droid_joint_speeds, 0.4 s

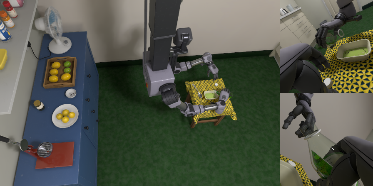R joints 28 1 61 86 -54 -92, 655 -51 532, 48 58 -65, 35 55 76, 27, tips 15 21 123, 22 63 123, 5 64 124, -13 73 121, -35 78 110. L joints 32 -2 79 41 -88 -53, 598 118 558, 2 -20 -98, -46 87 -18, 50, tips 15 -14 125, 23 -79 126, 5 -79 125, -11 -40 66, -27 -38 59. Torso joints 145. Base. Camera -301 -901 2291, 9 49 -87, 98 -20 -1

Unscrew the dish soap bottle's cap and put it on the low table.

[0.00, 0.00, -0.03, 0.06, 0.01, -0.16, 0.87, 0.000, 0.000, 0.000, 0.000, 0.000, 0.000, 0.000, 0.000, 0.000, 0.000, -0.002, -0.002, 0.000, 0.000, 0.000, -0.07, 0.13, 0.16, 0.31, -0.17, -0.06, 0.48, 0.000, 0.000, 0.000, 0.000, 0.000, 0.000, 0.000, 0.000, 0.000, 0.000, 0.000, 0.000, 0.000, 0.000, 0.000, 0.000, 0.000, 0.000, 0.000]
